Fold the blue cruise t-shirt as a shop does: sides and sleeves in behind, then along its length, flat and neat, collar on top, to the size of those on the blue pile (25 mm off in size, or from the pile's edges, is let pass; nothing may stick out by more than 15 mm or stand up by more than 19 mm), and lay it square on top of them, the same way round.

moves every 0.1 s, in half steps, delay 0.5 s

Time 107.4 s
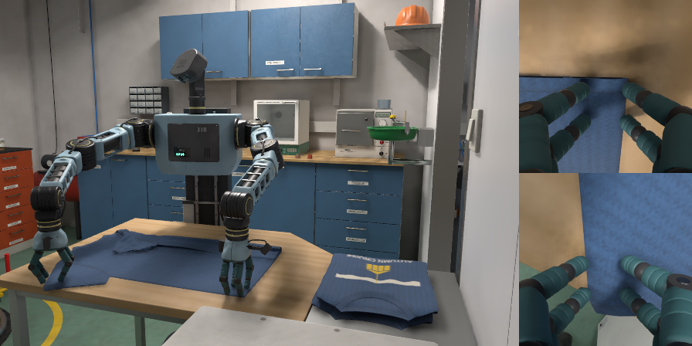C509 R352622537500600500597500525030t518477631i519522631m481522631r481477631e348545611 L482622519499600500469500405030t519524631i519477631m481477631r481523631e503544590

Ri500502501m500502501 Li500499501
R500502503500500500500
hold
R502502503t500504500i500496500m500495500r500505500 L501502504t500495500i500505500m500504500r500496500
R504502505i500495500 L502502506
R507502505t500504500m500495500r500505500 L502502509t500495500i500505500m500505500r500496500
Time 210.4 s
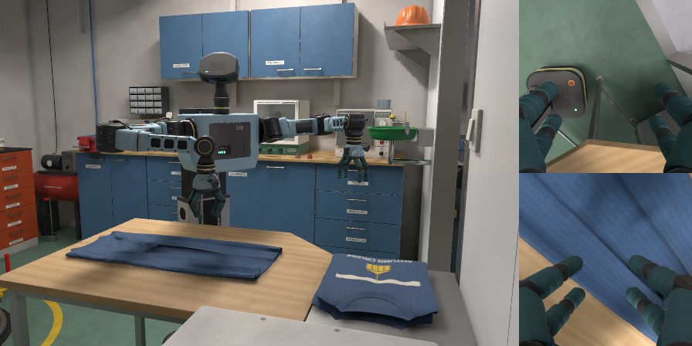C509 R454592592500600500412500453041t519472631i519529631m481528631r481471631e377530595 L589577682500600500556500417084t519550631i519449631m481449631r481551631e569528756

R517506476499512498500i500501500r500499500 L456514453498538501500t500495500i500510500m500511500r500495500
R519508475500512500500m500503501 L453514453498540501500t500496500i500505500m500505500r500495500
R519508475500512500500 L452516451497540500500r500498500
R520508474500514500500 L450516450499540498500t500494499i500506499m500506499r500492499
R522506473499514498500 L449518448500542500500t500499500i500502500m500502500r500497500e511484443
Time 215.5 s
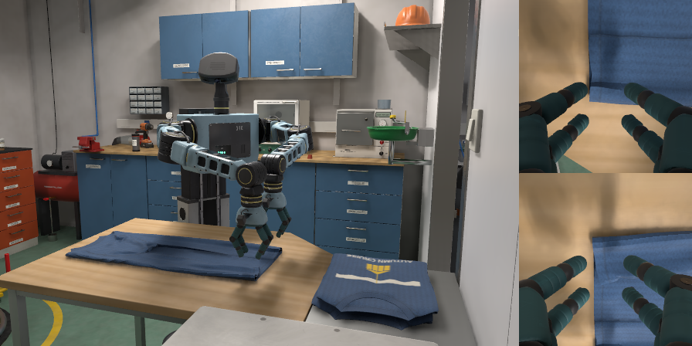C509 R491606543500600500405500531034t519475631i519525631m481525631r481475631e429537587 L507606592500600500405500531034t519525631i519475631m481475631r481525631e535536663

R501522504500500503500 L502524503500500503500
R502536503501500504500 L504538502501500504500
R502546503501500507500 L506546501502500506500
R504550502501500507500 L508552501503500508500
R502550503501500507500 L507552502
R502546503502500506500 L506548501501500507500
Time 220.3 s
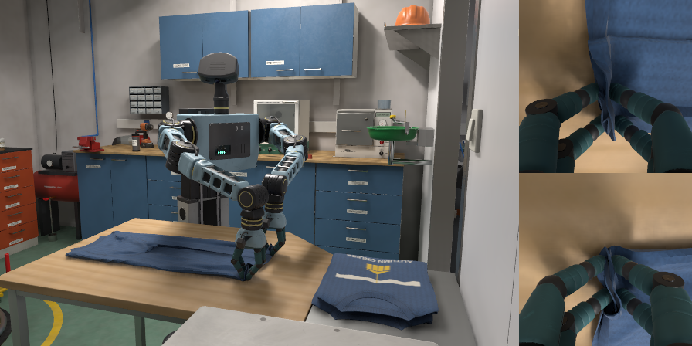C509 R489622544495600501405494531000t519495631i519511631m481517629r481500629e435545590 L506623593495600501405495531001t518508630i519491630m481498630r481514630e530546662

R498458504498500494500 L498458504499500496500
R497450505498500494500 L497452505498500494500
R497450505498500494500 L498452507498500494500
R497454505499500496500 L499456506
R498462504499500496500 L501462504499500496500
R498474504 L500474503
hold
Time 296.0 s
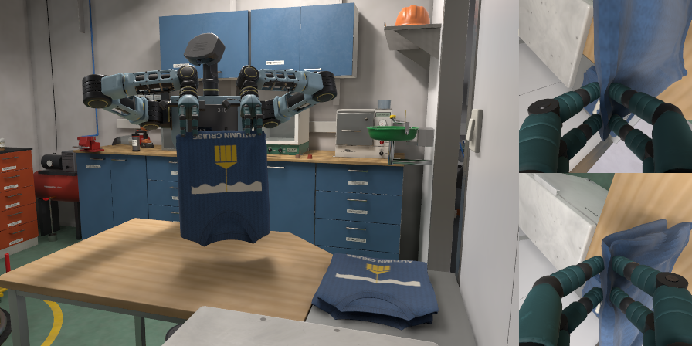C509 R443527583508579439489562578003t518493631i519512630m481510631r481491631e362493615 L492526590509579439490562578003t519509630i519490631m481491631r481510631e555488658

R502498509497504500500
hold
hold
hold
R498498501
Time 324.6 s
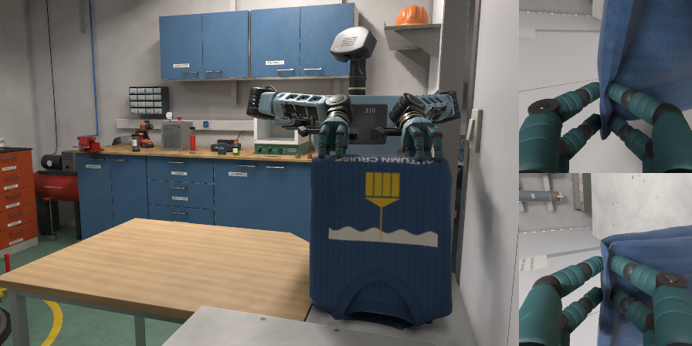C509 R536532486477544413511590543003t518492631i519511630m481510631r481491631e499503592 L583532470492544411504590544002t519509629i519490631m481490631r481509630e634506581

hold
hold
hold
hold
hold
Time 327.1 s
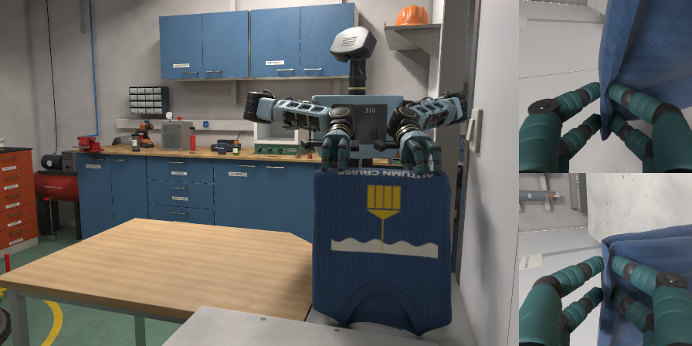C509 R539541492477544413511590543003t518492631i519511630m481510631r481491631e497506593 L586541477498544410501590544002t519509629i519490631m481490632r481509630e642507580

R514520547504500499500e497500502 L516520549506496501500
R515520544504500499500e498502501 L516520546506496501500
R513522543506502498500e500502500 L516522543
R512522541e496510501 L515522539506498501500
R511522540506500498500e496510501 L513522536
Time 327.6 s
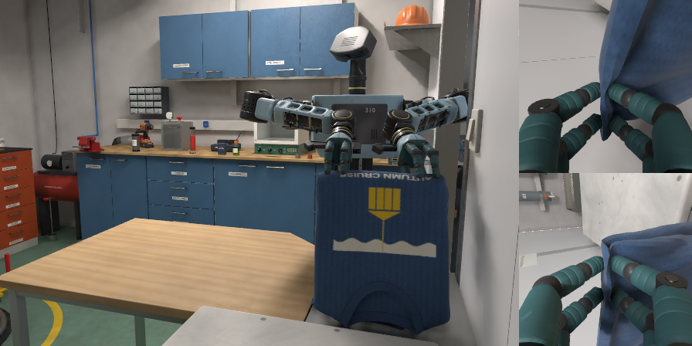C509 R542544502477547414512589545003t518492631i519511630m481510631r481491631e494506595 L589544487504546412498589546002t519509629i519490631m481490631r481509630e648505581

R510520535504500499500 L512522534507500499500
R509518531504500499500 L510520533
R509516528 L509518528504500499500
R507514525504500499500 L509516524503500500500
R505510519 L506510518503500500500
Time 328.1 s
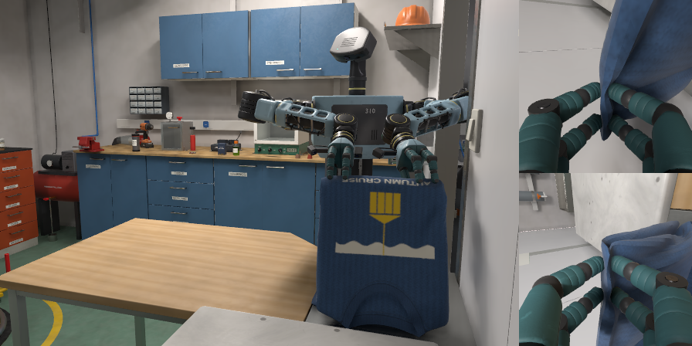C509 R545548511478550416513587548003t518492631i519511630m481510631r481491631e492506596 L592548496506549413496587549002t519509629i519490631m481490631r481509630e654505581

hold
hold
hold
hold
hold
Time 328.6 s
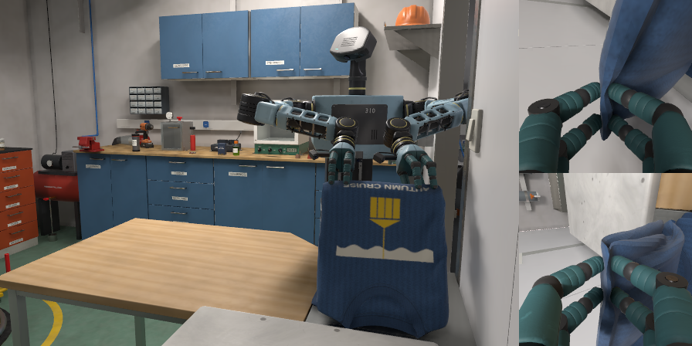C509 R547553517478552417514585550003t518493631i519511630m481510631r481491631e492508596 L594553501506552415497585552002t519509629i519490631m481491631r481509630e658506582

hold
L500498500
hold
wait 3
R503504510 L504506512500498500500
R505512519502500499500 L508512519503498500500
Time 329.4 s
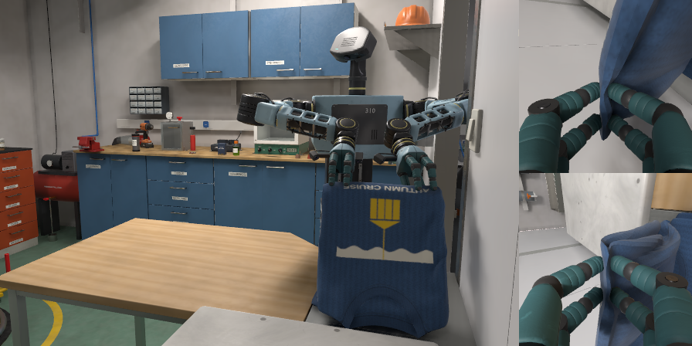C509 R547553518478553418514585551003t518493631i519511630m481510631r481491631e492508596 L594553502505553415497585553002t519509629i519490631m481491631r481509630e658506582

R508520529 L509520528
R512524534504500499500 L512524534504498499500
R512526539504500499500 L512528539504498499500
R513530543504500499500 L515530542506500501500
R513534546506500498500 L515534544506502501500
R514536547506502498500 L516536546507502499500
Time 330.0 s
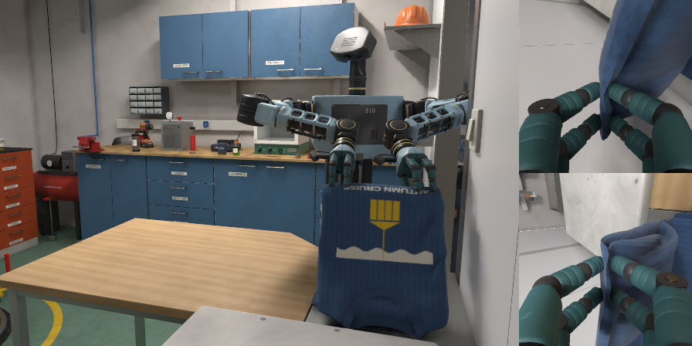C509 R547555519478554418514584552003t518493631i519511630m481510631r481491631e492508596 L594555504506553416496585553002t519509629i519490631m481491631r481509630e658506582

R516538549507502499500e506510495 L517540548508504501500
R516540549507502499500 L517542548508506501500
R516542549509502498500 L517542548508508501500
R516544549508502497500 L517542548507510499500
R514544547508502497500 L514542547507510499500
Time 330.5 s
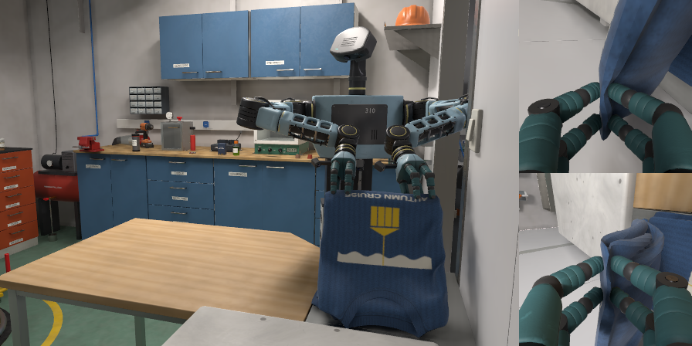C509 R550561527479556420515583555003t518493631i519511630m481510631r481491631e491511596 L597561511506556417496583556002t519509629i519490631m481491631r481509630e662507583

R514544547508502497500 L516544546507512499500
R512542544509502498500 L515544544510512500500
R513542543509502498500 L515542542510512500500
R512540539509502498500 L514540540510512500500
R511538537509502498500 L511538537509514498500
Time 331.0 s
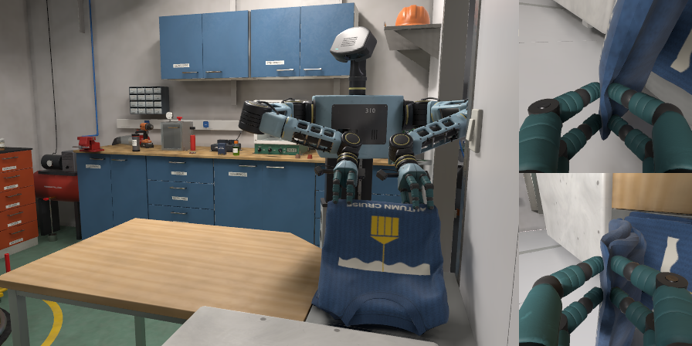C509 R553570536479561423517579558003t518493631i519512630m481510631r481491631e493514595 L600570521501561420499580561002t519509630i519490631m481491631r481509630e668510584

R509534534508502497500 L512536534507512499500
R509532531508502497500 L509534531507512499500
R507528528506502498500e512508496 L509528528507510499500
R507524525e512508496 L506524523507510499500
R504516518504500499500 L505516516
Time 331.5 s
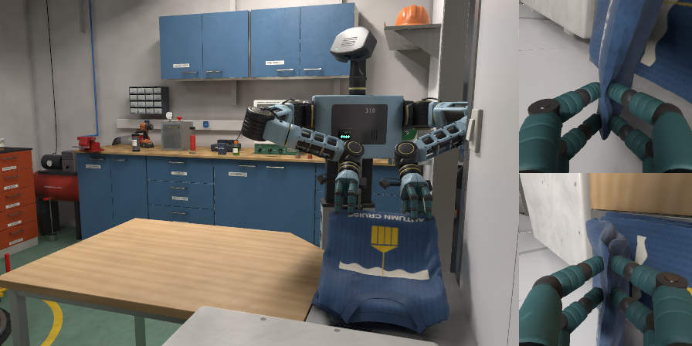C509 R556579545479565427518576563003t518493631i519512630m481510631r481491631e495519594 L603579529495565424505576565002t519509630i519490631m481491631r481509630e674512587

hold
R501502504502500499500
hold
L500498503
hold
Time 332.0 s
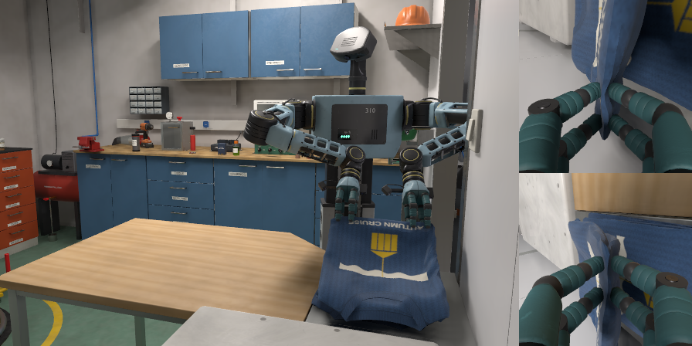C509 R558585550479569430520573566003t518493631i519512630m481510631r481491631e497522593 L605585535489569428510572568002t519509630i519490631m481491631r481509631e678514589

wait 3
Re500502500 Le491482495
Le476454489
L498498501e462428484
Le446410484
Le433406486
Le427408491
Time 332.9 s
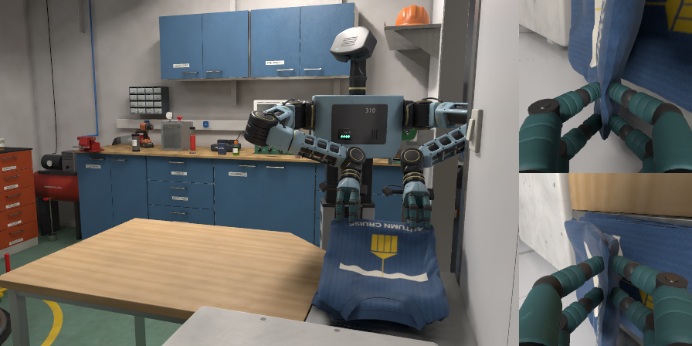C509 R558586551479569431520572566003t518493631i519512630m481510631r481491631e497523593 L605586535489570429511572569002t519509630i519490631m481491631r481509631e679515589

R501504507 L503502508502500499500e441430496
R501510512502502499500 L504508512502502499500e460460498
R504518518504502499500 L506516518503504498500e480486498
R506520521 L506522521504508499500e496502498
R506524523504502499500 L509526524506508498500
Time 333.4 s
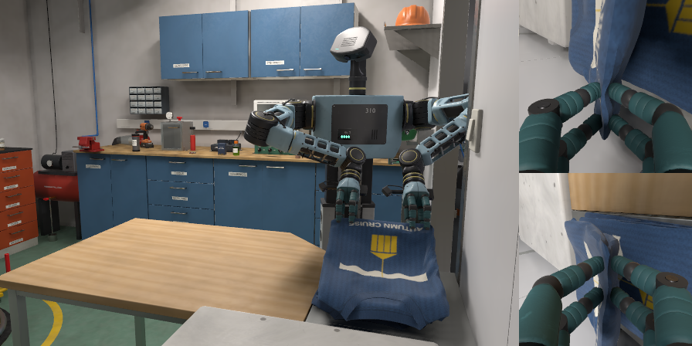C509 R558586551479569431520572566003t518493631i519512630m481510631r481491631e497523593 L605586535488569429511572568002t519509630i519490631m481491631r481509631e671502587

R507528525504502499500 L508530527506508498500
R507532528506502498500 L508532527506508498500
R508534529 L508534529506510498500
R508536529506500498500 L508536529506510498500
R508536529506500498500 L508536529504510499500
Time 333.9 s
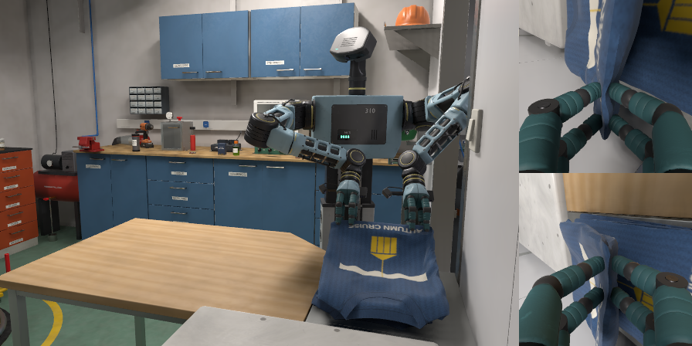C509 R558588553479571432521571567003t518493631i519512630m481510631r481492631e498524593 L605588537487570430513571569002t519509630i519491631m481491631r481509631e663493586

R508536529 L509536528504508499500
R508538529506500498500 L508538527504508499500
R508538527 L508538527504506499500
R507538525503500498500 L507538525504506499500
R506536521503500498500 L506534521504504499500e512530499
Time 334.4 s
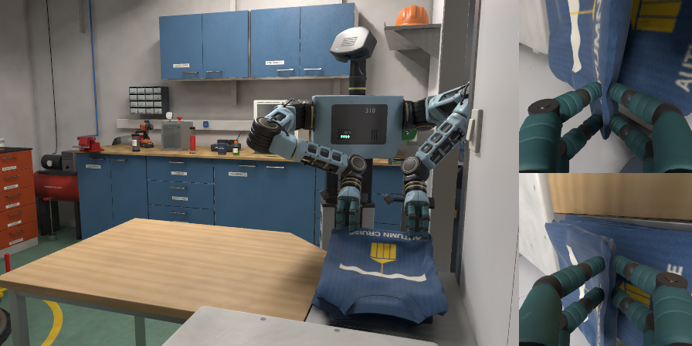C509 R560595558479573435522569569003t518493631i519512630m481511631r481492631e500528593 L607595543484573434518568571002t519509630i519491631m481491631r481510631e665497586

R505534519 L504532518506504498500
R505530516 L504528515
R502526516502500499500 L503524513503502498500
R501516512 L500516510
L499508506502500499500
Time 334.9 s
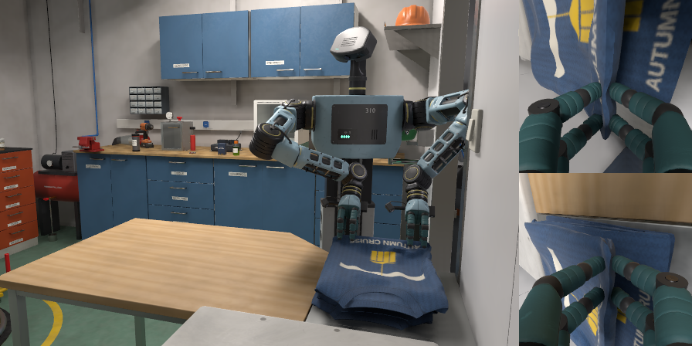C509 R561603563480575437523566572003t518493631i519512630m481511631r481492631e502533593 L609603548481575437522566572002t519509630i519491631m481491631r481510631e667502585

R500502503
R500500503 L500498503
hold
hold
R500502503504500499500 L501502504e506506501
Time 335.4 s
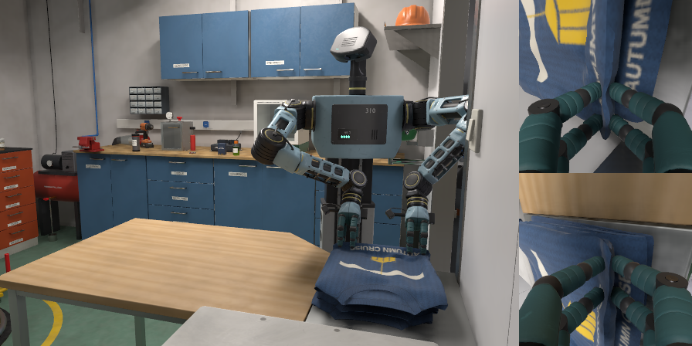C509 R562609566480576438524565573003t518493631i519512630m481511631r481492631e503537594 L609609550481577439524564573002t519509630i519491631m481491631r481510631e668507584

R501504504506500498500 L502506506503502500500e517512505
R501506507509500498500e499494498 L503508508507502499500e517514505
R502506509510500497500 L505510509510502497500e514508504
R501506507512500496500 L503508508512500496500e507506502
R501508507512500496500 L502508509512500496500e507504502
R501508507512500496500 L501508507510500497500e503504500
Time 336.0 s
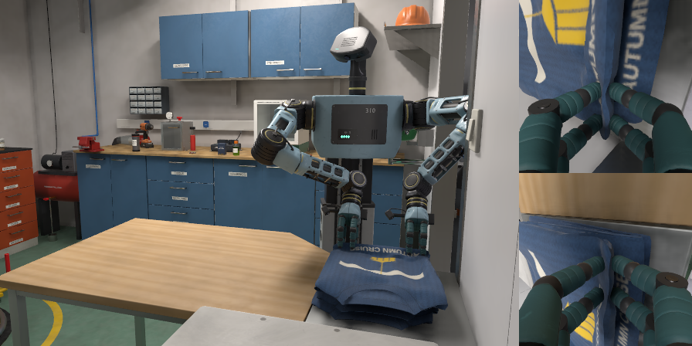C509 R562610566480577439524564573003t518493631i519512630m481511631r481492631e504537594 L609609551481577440524563574002t519509630i519491631m481491631r481510631e667507584

R501506507510500497500 L501508507510500497500e503504500
R501504504r500524486
hold
L501502504
hold
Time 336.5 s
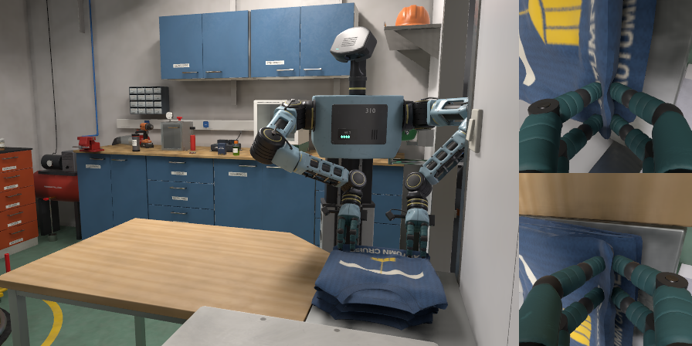C509 R563611567482582445525558578003t518493630i519512631m481511631r481492631e503536594 L610611552482582445526558578002t519510630i519491631m481491631r481510631e670509585

hold
R498500501t501515492m500474485 L500502503i500525486
R499498498t501507496i500484492m500483491r500514492 L500500500t500492496i500515492m500515492r500483491e507506502
R498498497t501490500i500502498m500502498r500494499 L499498498t500507500i500496499m500496499r500503498e511512504
R498496497t500479501i500515500m500516500r500481501 L499498496t500518500i500482500m500481500r500517499e518514506
R496496495t500478501i500518501m500519500r500479501 L498496494t500519501i500479501m500479501r500519500e511510504
R498494494i500515501m500519500r500480501 L498496494t500517500i500480500m500481500r500516500e511510504
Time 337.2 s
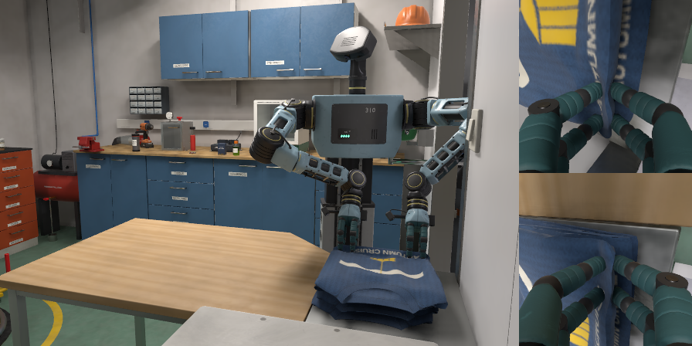C509 R563612568483584448526555580003t518493630i519513631m481511632r481492630e502536594 L610612552483584448526555579003t519510630i519491631m481491631r481511631e671509585

R498496494t500495500i500512501m500516500r500491500 L498496497t500514501i500491500m500492500r500513500e511510504
R498496494i500507500m500513500r500498500 L499498496t500511501i500498500m500498500r500510500e508514504
R498496494i500501500m500509500 L499498496e508514504
R498496494 L499498496t500504501i500502500m500502500r500502501e511516504
R498494494i500498500m500502500 L499498496t500493500i500511498m500512498r500488499e511516504
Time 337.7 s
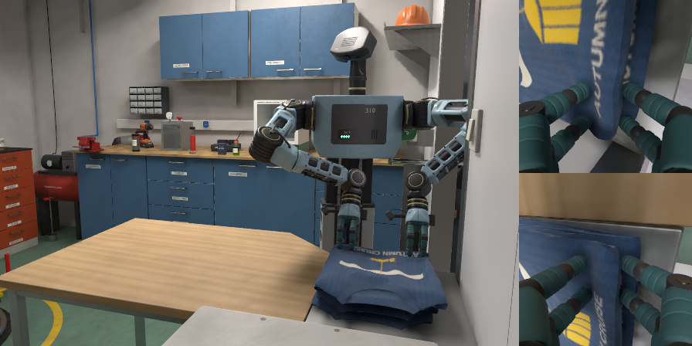C509 R563611567483584448526554580034t518473631i519523630m481522631r481475631e502536594 L610611551483584448526554580033t519524630i519475631m481475631r481524631e673511586

R498494494i500498500m500495500 L498498494t500485497i500520495m500521494r500477495e509516505
Ri500498500m500493501 Lt500482495i500523492m500523492r500474492e509518505
Ri500498500 L499496498t500488497i500513496m500513496r500485496
R501498507502500499500i500499500m500495500 L502498509500500500500t500496500i500503500m500503500r500496500e513512507
R502498516504500499500m500496500 L505496516503500500500t500500502i500497503m500499502r500501502e515510509
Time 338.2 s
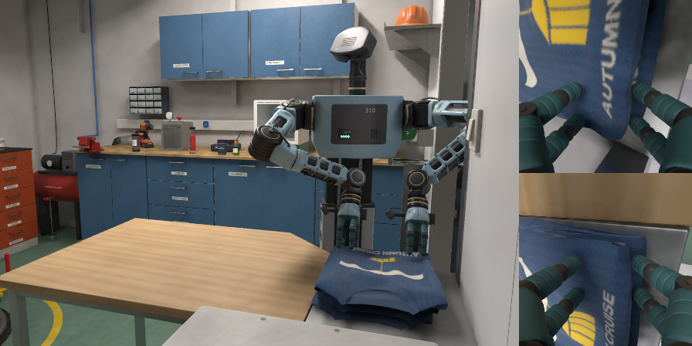C509 R562611565483584448526554580045t518470631i519531631m481537631r481470631e501535594 L609610550483584449526554580045t519532631i519471631m481471631r481532631e675513587

R506498523506500498500 L507496522506500498500t500501502i500496503m500498502r500502502e519510511
R508496527509500498500m500499500 L508496527510500497500t500501502i500496503m500498502r500502502e519506511
R508492527512500496500 L508492527512500496500m500498502e511500507
R508486527515500496500m500501500 L505486526515500496500r500501501e511496507
R506478523516500495500 L506478523516500495500
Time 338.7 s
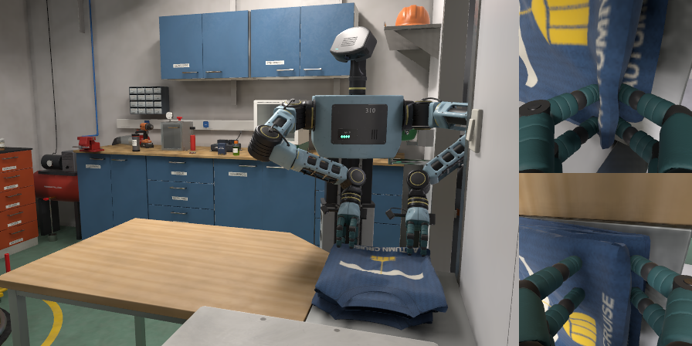C509 R562610565484584449526554580043t518470631i519529631m481530631r481470631e501534594 L609610550483584449526554580010t519515628i519489627m481488627r481512627e677516588

R505470519518500494500 L503470520519500495500e509484505
R501458512516500495500 L503458513516500495500i500499500e512484506
R501452507515500496500e488484501 L501452507515500496500t500512501i500487501m500486501r500514501e511482507
R501462504e492482499 L499462506t500513501i500486501
L500478503
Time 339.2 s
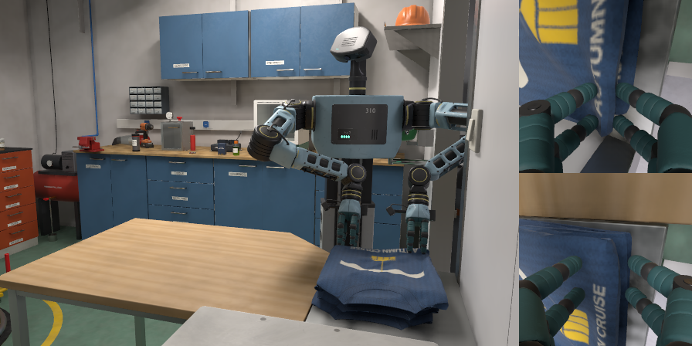C509 R564609570486588455527547584043t518470631i519529631m481529631r481470631e500534594 L611609555485588455527547584016t519516630i519485630m481485630r481515630e681516590

L500492503502500499500
hold
hold
hold
hold
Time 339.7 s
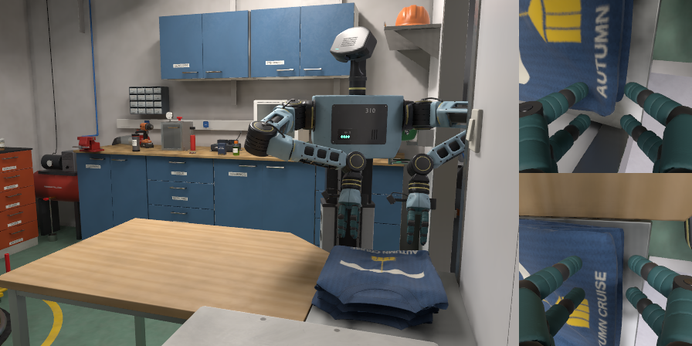C509 R564601572488593464528538588043t518470631i519529631m481529631r481470631e497531595 L612601557488592464529538588036t519527631i519474631m481475631r481526631e683513592

hold
R498498501 L498500501
hold
hold
R498500501 L498500501
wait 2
R496488501t500488500i500512500m500512500r500488500 L496486501t500512500i500488500m500488500r500512500
R492474499502500499500t500476500i500524500m500524500r500476500 L493474498502500499500t500524500i500477500m500476500r500524500
R488458494t500472500i500529500m500529500r500471500 L488458494t500529500i500471500m500470500r500529500
R484450492504500499500 L484450492503500498500
R479444489r500489499 L477444490504500499500m500488499
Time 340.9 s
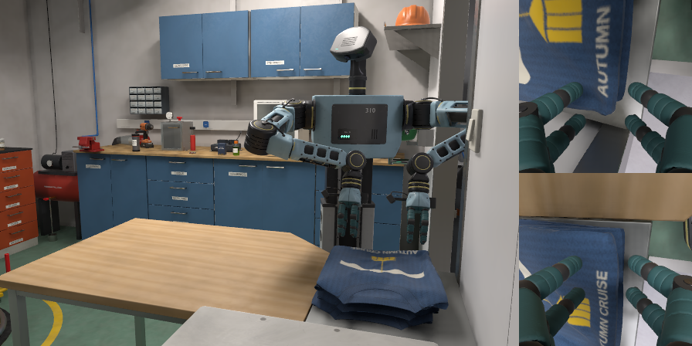C509 R564601572488593464528538588043t518470631i519529631m481529631r481470631e497530595 L611601557488593464529537588042t519529631i519471631m481471631r481529631e683512592

R474442487504500499500 L473442488504500499500
R468442485504500499500 L468440485504500499500r500502500
R462442481504500499500 L462440481504500499500
R457444478504500499500 L457444478504500499500
R453448476504502499500 L453446473504500499500
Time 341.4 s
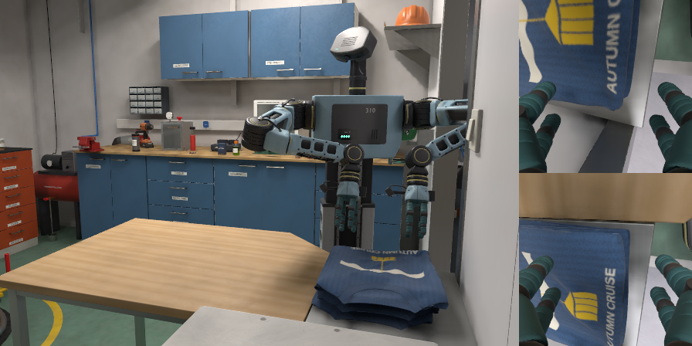C509 R562594571489593466529536589100t518441631i519557632m481558632r481442632e495527595 L610595555489593466529536589100t519559632i519443632m481442632r481557631e682510591

R452452474504502499500 L452452474
R452456474504500499500 L452456474504500499500
R455460475504500499500 L453460476
R457464475 L457462478503500500500
R463468478 L462468481502500499500
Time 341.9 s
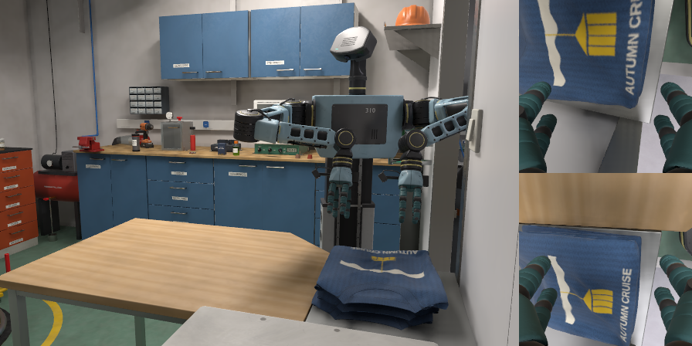C509 R555583567490594468529533590104t518440631i519560631m481560631r481440631e487521599 L602583552490594469529533590104t519561632i519440631m481440631r481560631e678504589

R468472482502500499500e481480515 L469472483502500499500
R480482490e490486510 L479482489
hold
hold
hold
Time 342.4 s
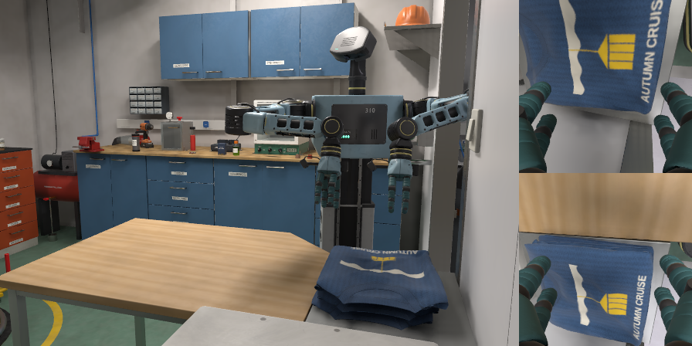C509 R546574562491595471529530591104t518440631i519560631m481560631r481440631e480517604 L593574546491595471529530591104t519561632i519440631m481440631r481560631e669501586

hold
hold
hold
L502498503
hold
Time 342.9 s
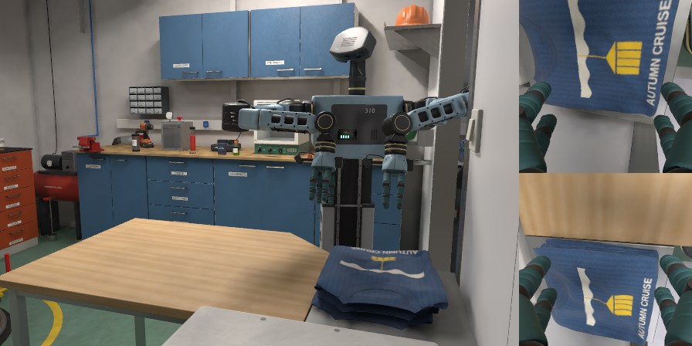C509 R542572560491596472530529591104t518440631i519560631m481560631r481440631e478514607 L589572544491596472530529591104t519561632i519440631m481440631r481560631e664500584

L504498502
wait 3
R490492497 L490494500
R481484495503500500500 L479486496503500500500
R467476490504500499500 L468478492504500499500
R459472489506500498500 L460472488506500498500
R453468486506500498500 L453468486506500498500
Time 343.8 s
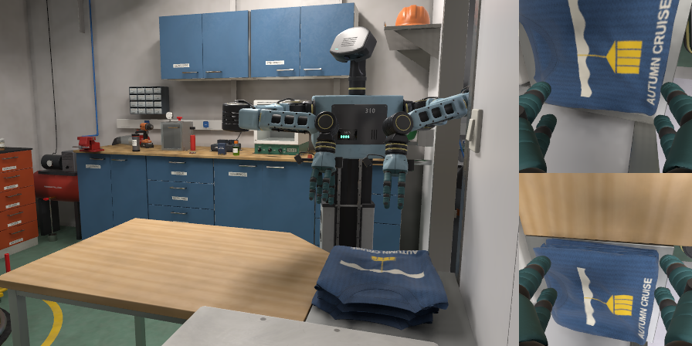C509 R542572560491596472530529591104t518440631i519560631m481560631r481440631e478514607 L590572544491596472530529591104t519561632i519440631m481440631r481560631e665500584

R449464484506500498500 L448464485506500498500
R446462484507500499500 L446462484506500498500
R446460484507500499500 L446460484506500498500
R446462484507500499500 L446462484506500498500
R446462484506500498500 L446462484504500499500
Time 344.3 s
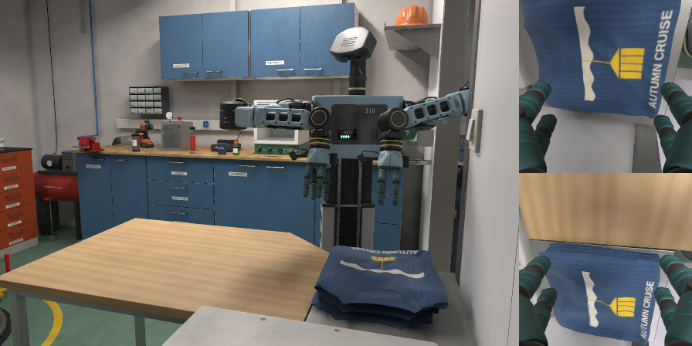C509 R537568558492596474530527592104t518440631i519560631m481560631r481440631e475513609 L584568542492596475530527592104t519561632i519440631m481440631r481560631e660500583

R449464484506500498500 L449464487506500501500
R453466486506502498500 L453466489506500501500
R460470488 L460470488504500499500
R467474490504500499500 L467476490
L479484493
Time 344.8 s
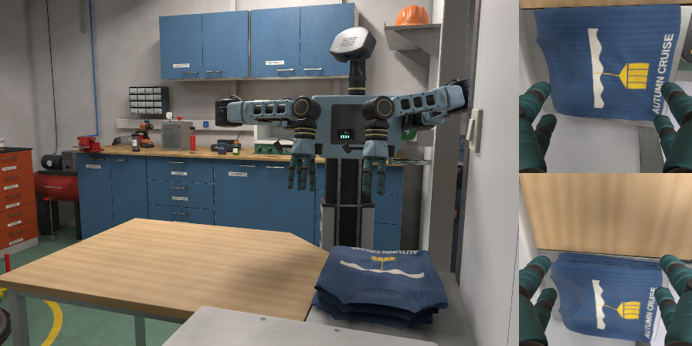C509 R526561554493598479530522593104t518440631i519560631m481560631r481440631e471511614 L573561539494598480530521593104t519561632i519440631m481440631r481560631e647499582

L492492499500500500500
R498496501
L502498503
L502498503
hold
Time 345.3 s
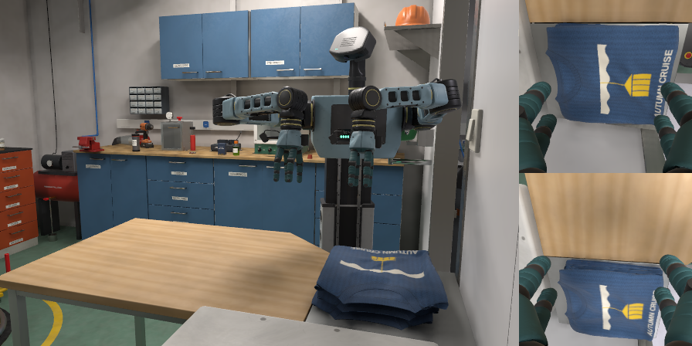C509 R516555551495598483530518594104t518440631i519560631m481560631r481440631e469510618 L564555536495598483530517594104t519561632i519440631m481440631r481560631e635499582

hold
hold
R505498503
R507498502
hold
hold
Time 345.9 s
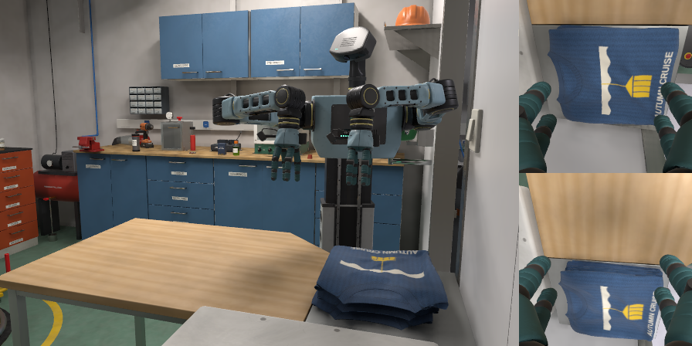C509 R515554551495599484530517594104t518440631i519560631m481560631r481440631e469510618 L563554536495598483530517594104t519561632i519440631m481440631r481560631e633499583

hold
L508498504497496502500t500495500i500505500m500506500r500495500
L512498506495490504500t500489500i500511500m500512500r500489500
L519498505494484505500t500489500i500511500m500512500r500489500
L521498507492482506500t500490500i500511500m500511500r500489500
L523498507492480509500t500490500i500511500m500512500r500489500e533486500
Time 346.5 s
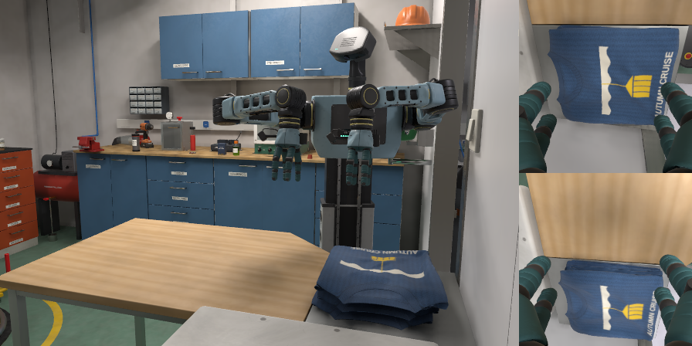C509 R516554551495599484530517594104t518440631i519560631m481560631r481440631e469509618 L563554536495598483530517594104t519561632i519440631m481440631r481560631e633499583

L523498510492478509500t500490500i500511500m500512500r500489500
L526498510492476509500t500490500i500511500m500511500r500489500
L527498512490474510500t500500499i500502500m500502500r500498500
L530496512491474512500t500493499i500511499m500512499r500489499
L530496512490472513500t500495500i500505500m500503500r500495500
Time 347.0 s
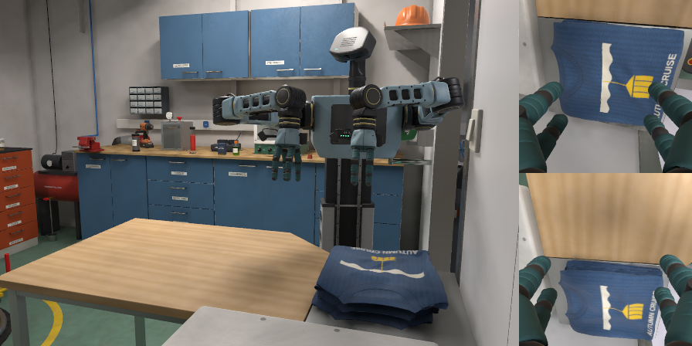C509 R516554551495599484530517594104t518440631i519560631m481560631r481440631e469509618 L565554536494598479522522595078t519547632i519453631m481454631r481547631e637498583

L531498511490472513500t500495500
L531498511491470515500t500494500i500509499m500508499r500491499
L534498511490470516500t500499500i500499500m500499500r500501500
L534496511490470516500t500501500i500498500r500502500
L535498513491468517500
